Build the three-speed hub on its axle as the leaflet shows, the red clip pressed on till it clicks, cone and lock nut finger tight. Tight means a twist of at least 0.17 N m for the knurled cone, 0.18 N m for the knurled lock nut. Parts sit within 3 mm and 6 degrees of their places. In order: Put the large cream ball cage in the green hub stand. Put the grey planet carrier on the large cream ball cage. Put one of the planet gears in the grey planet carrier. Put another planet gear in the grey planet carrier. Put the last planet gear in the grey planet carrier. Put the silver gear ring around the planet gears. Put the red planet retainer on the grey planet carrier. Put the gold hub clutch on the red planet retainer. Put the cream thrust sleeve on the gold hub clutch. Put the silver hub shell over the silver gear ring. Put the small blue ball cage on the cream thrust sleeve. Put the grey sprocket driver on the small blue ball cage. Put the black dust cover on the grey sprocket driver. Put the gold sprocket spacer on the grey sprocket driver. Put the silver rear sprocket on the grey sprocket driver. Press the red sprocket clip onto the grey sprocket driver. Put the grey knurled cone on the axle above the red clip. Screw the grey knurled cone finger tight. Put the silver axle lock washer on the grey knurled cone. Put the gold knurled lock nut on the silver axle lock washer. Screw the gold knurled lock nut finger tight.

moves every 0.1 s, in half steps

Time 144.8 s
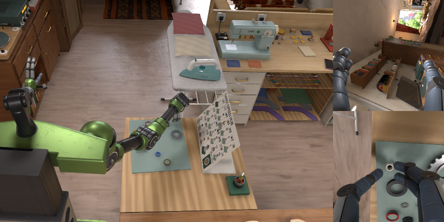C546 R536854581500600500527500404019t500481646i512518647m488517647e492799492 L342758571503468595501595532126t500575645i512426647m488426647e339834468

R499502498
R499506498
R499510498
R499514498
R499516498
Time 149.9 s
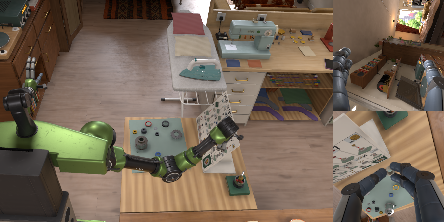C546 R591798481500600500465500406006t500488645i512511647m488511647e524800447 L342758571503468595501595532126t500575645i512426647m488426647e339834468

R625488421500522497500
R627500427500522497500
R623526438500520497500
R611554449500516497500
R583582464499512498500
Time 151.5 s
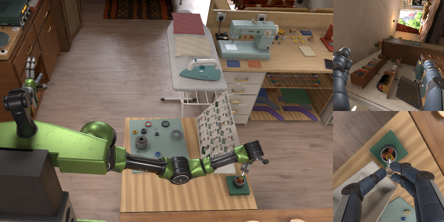C546 R622818465500600499450499414006t500488645i512511647m488511647e532789439 L342758571503468595501595532126t500575645i512426647m488426647e339834468

R498516501
R497518500496500501500
R497518500
R497516500
R499512498
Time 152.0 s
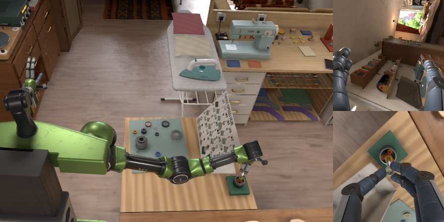C546 R622822466499600496450497414006t500488645i512511647m488511647e532790440 L342758571503468595501595532126t500575645i512426647m488426647e339834468

R499510498
R499508498
R496508498
R496514498
R498520497
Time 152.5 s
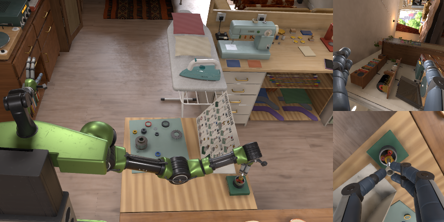C546 R622824466499600496450497414006t500488645i512511647m488511647e531791440 L342758571503468595501595532126t500575645i512426647m488426647e339834468

R499528498
R499536498
R499544498
R497548500
R496546498
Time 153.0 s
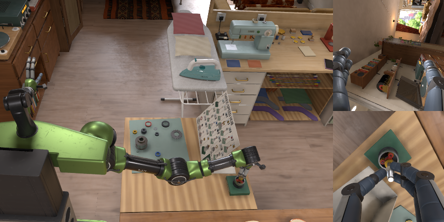C546 R622832466499600496450497414006t500488645i512511647m488511647e530793439 L342758571503468595501595532126t500575645i512426647m488426647e339834468

R496540498
R499530498
R499522498
R499514498
hold
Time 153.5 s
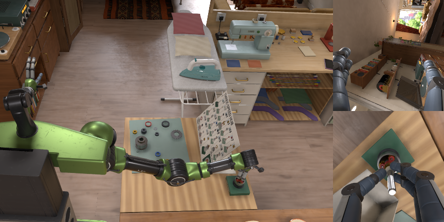C546 R622837466499600496450497414006t500488645i512511647m488511647e529795439 L342758571503468595501595532126t500575645i512426647m488426647e339834468

hold
hold
hold
Rt500503499
Rt500501500i500499500m500499500
Rt500499500i500501500m500501500
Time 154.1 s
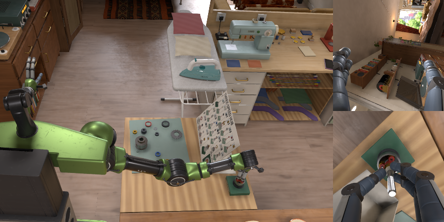C546 R622838466500600496450497414007t500487646i512511647m488511647e529795439 L342758571503468595501595532126t500575645i512426647m488426647e339834468

Rt500498500i500502500m500502500
Rt500497500i500503500m500504500
Rt500496500i500505500m500505500
Rt500496500m500505500
hold
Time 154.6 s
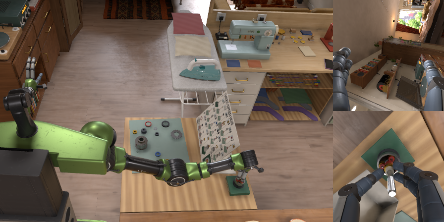C546 R622838466500600496450497414017t500482646i512517647m488517647e529795439 L342758571503468595501595532126t500575645i512426647m488426647e339834468

Rm500501500
hold
Ri500500499
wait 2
R499484498
R497468500
R497450500
R496438498
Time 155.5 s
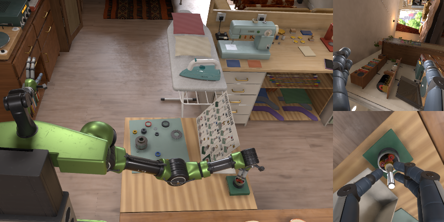C546 R622834466500600496450497414019t500482646i512517646m488517647e529794439 L342758571503468595501595532126t500575645i512426647m488426647e339834468

R498428497
R498418497t500496499i500504500m500504499
R499406498500496500500t500488499i500512500m500512499
R497394500500492500500t500483500i500517501m500517500
R496376508500488500500i500514500m500514500
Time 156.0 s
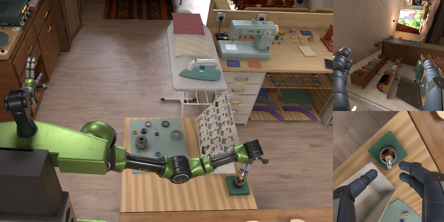C546 R622817466500600496451497413044t500469645i512529647m488529647e532789440 L342758571503468595501595532126t500575645i512426647m488426647e339834468

R491366519501486502500
R485364541501484502500
R477372564501482502500
R467392591501482502500
R456412609500482500500
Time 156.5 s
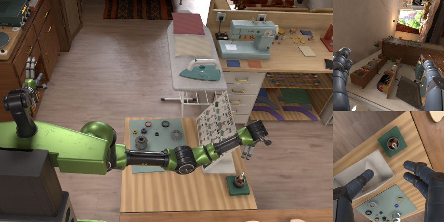C546 R619794476500600497461497408054t500464646i512535646m488535647e536777444 L342758570503468595501595532126t500575645i512426647m488426647e339834468

R444436623500482500500
R433456628500482500500
R423472628501482502500
R416484626503482500500
R408494622503482500500
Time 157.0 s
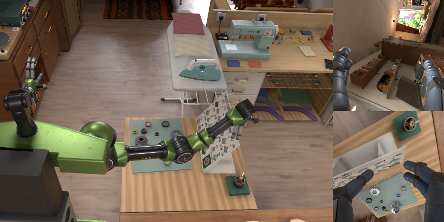C546 R606787500500600497472497404054t500464646i512535646m488535647e533776457 L342758571503468595501595532126t500575645i512426647m488426647e339834468

R402502616503482500500
R394508612501482502500
R389514606501482502500
R383518598501482502500
R377524590501482502500
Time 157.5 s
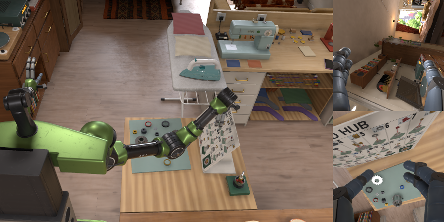C546 R586789521500600498484498401054t500464646i512535646m488535647e524784469 L342758571503468595501595532126t500575645i512426647m488426647e339834468

R373528580501482502500
R367532572501482502500
R363534563500482500500
R360538555500482500500
R358540547501482502500
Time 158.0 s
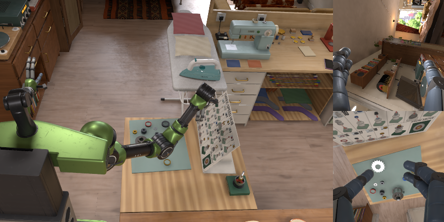C546 R561796535501600498496498400054t500464646i512535646m488535647e512796477 L342758571503468595501595532126t500575645i512426647m488426647e339834468

R357544538501482502500
R355546529501482502500
R354548520501480502500
R354550510501480502500
R354554503501482502500
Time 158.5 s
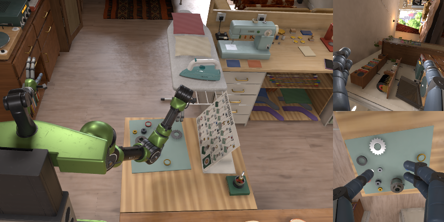C546 R534805540500600499508499400054t500464646i512535646m488535647e497810478 L342758571503468595501595532126t500575645i512426647m488426647e339834468

R356556496500482500500
R357560488500482500500
R360562481500482500500
R362568474501482502500
R368572468500482503500
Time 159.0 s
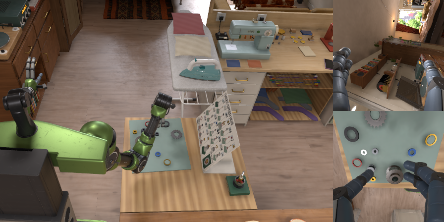C546 R507817537501600500520500402054t500464646i512535646m488535647e480824473 L342758571503468595501595532126t500575645i512426647m488426647e339834468

R373578462500482503500
R383588459501482502500
R398598458500482500500
R424600467500484500500
R451592477500486500500
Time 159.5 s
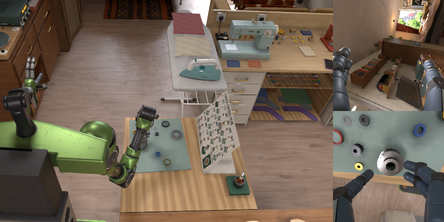C546 R488835531501600500531500405054t500464646i512535646m488535647e464835457 L342758570503468595501595532126t500575645i512426647m488426647e339834468

R475566486
hold
hold
hold
hold
hold
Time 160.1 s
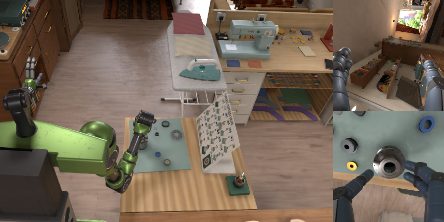C546 R485841529501600500534500406054t500464646i512535646m488535647e461838451 L342758571503468595501595532126t500575645i512426647m488426647e339834468

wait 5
R500504497
R499508496
R499514496
R498520497
R499522498
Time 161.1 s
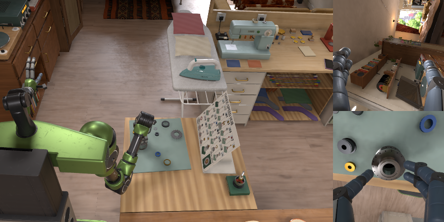C546 R485844529501600500534500406054t500464646i512535646m488535647e460838450 L342758571503468595501595532126t500575645i512426647m488426647e339834468

R499522498
R499518498
R499514498
hold
hold
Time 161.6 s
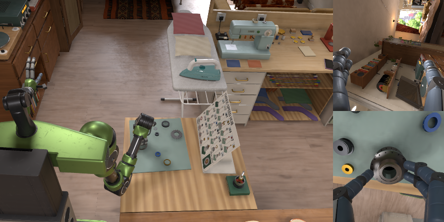C546 R485847529501600500533500406054t500464646i512535646m488535647e459839448 L342758571503468595501595532126t500575645i512426647m488426647e339834468

hold
Rt500504500i500496500m500496500
Rt500505500i500495500m500495500
Rt500505500m500495500
Rt500505500i500495500m500495500
Rt500505500i500495500m500495500
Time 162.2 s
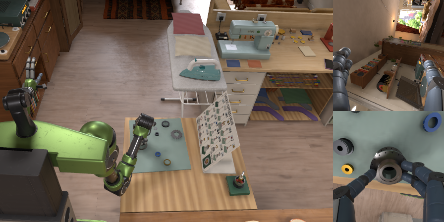C546 R485847529501600500534500406043t500470646i512530646m488530647e459839448 L342758571503468595501595532126t500575645i512426647m488426647e339834468

Rt500505500i500495500m500495500
Rt500505500i500495500m500495500
Rt500504499i500498500m500498500
Rt500510497i500493498m500493498
Rt500516495i500489497m500488497
Rt500516494i500488496m500487496
Rt500517494i500487496m500486496
hold
Rt500516495
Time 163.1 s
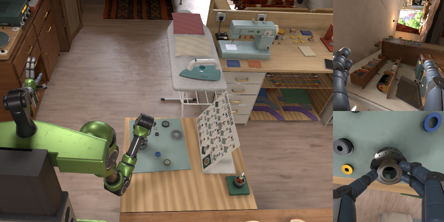C546 R485847529501600500534500406035t500474645i512526646m488526647e459839448 L342758571503468595501595532126t500575645i512426647m488426647e339834468

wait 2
R500488497
R502478496
R512468493
R528462487501502502500
R550460473501504502500
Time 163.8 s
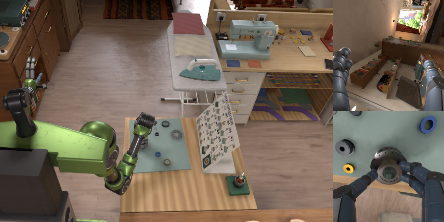C546 R487844528500600500533500406035t500474645i512526646m488526647e460838449 L342758571503468595501595532126t500575645i512426647m488426647e339834468

R572462460500508500500
R593464444500512500500
R608464431500516500500
R617462422500520500500
R620460417499522498500
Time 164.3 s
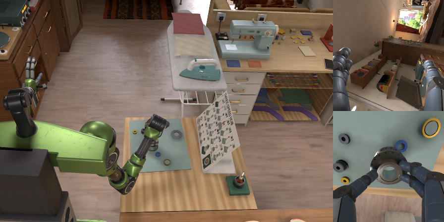C546 R504838519500600501526501403035t500474645i512526646m488526647e467837450 L342758571503468595501595532126t500575645i512426647m488426647e339834468

R622460416499526498500
R622460416499528498500
R622460416499532498500
R622460416500532500500
R623460418500534500500
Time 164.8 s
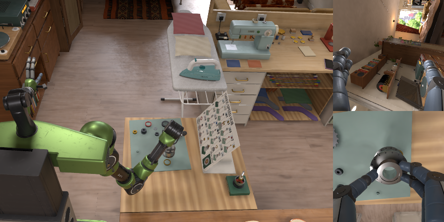C546 R527831504500600500508500400035t500474645i512526646m488526647e478834449 L342758571503468595501595532126t500575645i512426647m488426647e339834468

R623460418500534500500
R624460419499532498500
R624460419499530498500
R625460421499526498500
R627460422499524498500
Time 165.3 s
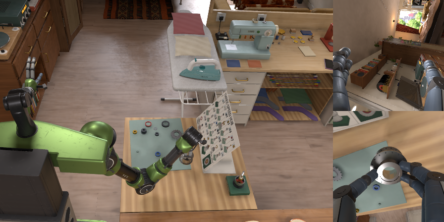C546 R551824489499600500487500401035t500474645i512526646m488526647e493828446 L342758571503468595501595532126t500575645i512426647m488426647e339834468

R628460424499522498500
R627458427499520498500
R628458428499520498500
R628458431499522498500
R629456433500522497500
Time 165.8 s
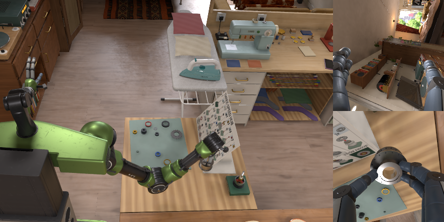C546 R576817476499600500473500404035t500474645i512526646m488526647e509818442 L342758571503468595501595532126t500575645i512426647m488426647e339834468

R632456436500524497500
R634456442500524497500
R634456446500524497500
R630456457500524497500
R624460466500522497500
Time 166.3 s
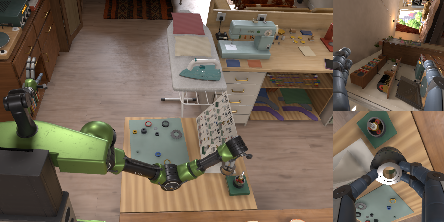C546 R602810465499600500459500409035t500474645i512526646m488526647e524802438 L342758571503468595501595532126t500575645i512426647m488426647e339834468

R611468483500518497500
R595478495499514498500
R573494509499510498500
R552510514
R531526515500504497500
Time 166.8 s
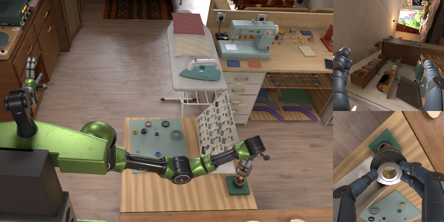C546 R620807464499600500450499413035t500474645i512526646m488526647e534787438 L342758571503468595501595532126t500575645i512426647m488426647e339834468

R514536509
R504548505
R500558500
R497572500
R497582500
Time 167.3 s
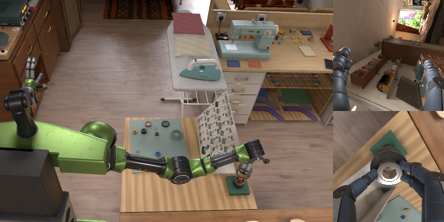C546 R622817465500600500449500414035t500474645i512526646m488526647e532789438 L342758571503468595501595532126t500575645i512426647m488426647e339834468

R497580500
R497570500
R499544498
hold
hold
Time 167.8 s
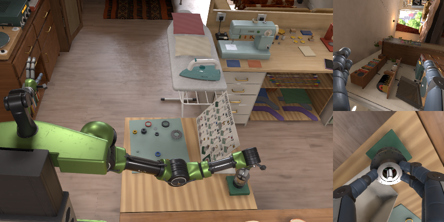C546 R622830465500600500449500414035t500474645i512526646m488526647e530794438 L342758571503468595501595532126t500575645i512426647m488426647e339834468

hold
R496496498
hold
hold
hold
R497496500500500503500
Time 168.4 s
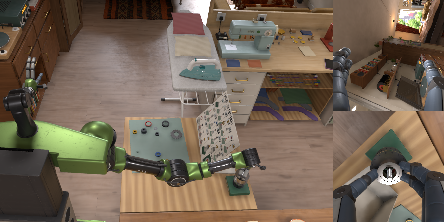C546 R622830465500600500449500414035t500474645i512526646m488526647e530794438 L342758571503468595501595532126t500575645i512426647m488426647e339834468

R497500500
R497502500
R497504500
R496506498
R496512498
